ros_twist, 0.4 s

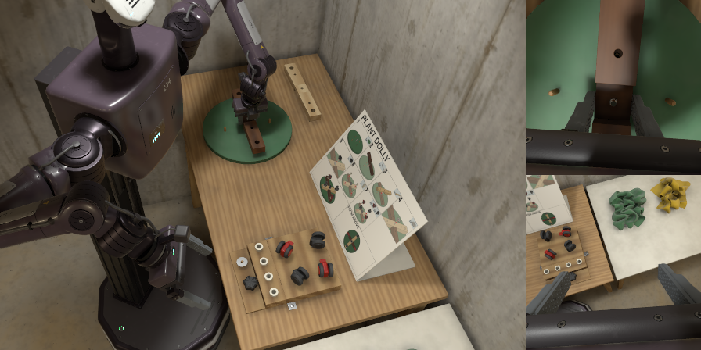R 390 -312 445, 60 24 -76, 40 -91 3, 110. L 161 468 58, -16 20 -97, 79 62 -1, 44. Base. Camera 650 -731 1393, -21 58 -79, 93 37 3

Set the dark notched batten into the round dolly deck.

right_twist: {linear: {x: 0.000, y: 0.000, z: 0.000}, angular: {x: 0.00, y: 0.00, z: 0.00}}
right_gripper: {position: 0.110}
left_twist: {linear: {x: -0.001, y: 0.001, z: -0.027}, angular: {x: 0.00, y: 0.00, z: 0.00}}
left_gripper: {position: 0.034}
cmd_vel: {linear: {x: 0.000, y: 0.000}, angular: {z: 0.000}}
